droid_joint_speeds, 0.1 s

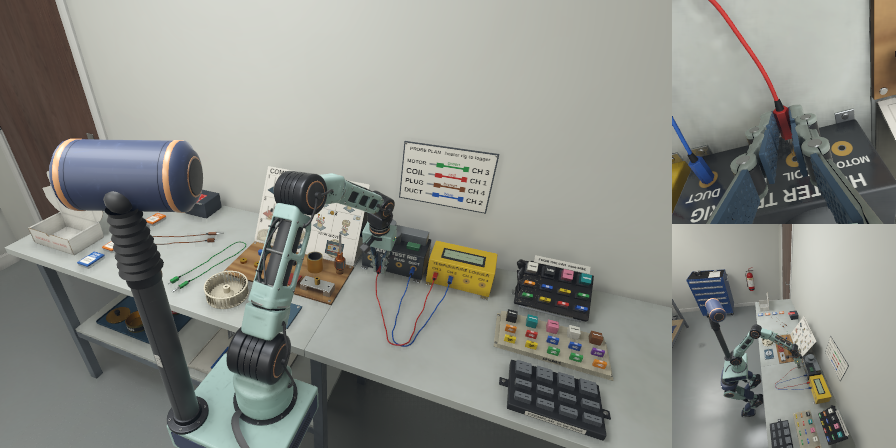R joints -2 32 -18 92 18 46 -24, 606 -102 61, 22 1 -98, 0 100 1, 14. Torso joints 283. Base. Camera -459 -379 909, 79 32 -53, 38 -92 0

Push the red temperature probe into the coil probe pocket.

[0.00, 0.09, 0.01, -0.14, 0.00, 0.03, 0.02, 1.00, 0.000, 0.000, 0.000, 0.00]
